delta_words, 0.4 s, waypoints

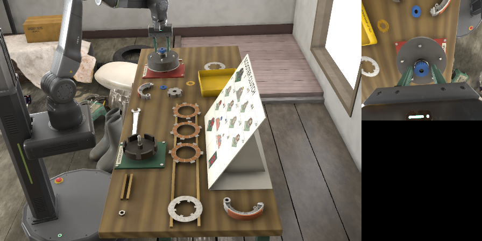R -126 807 1772, 0 100 0, -100 0 0, 48. Base. Camera 929, -2 57 82, 100 4 0

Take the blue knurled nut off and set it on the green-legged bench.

R right 0 tipaway 0 close 40 B500500500
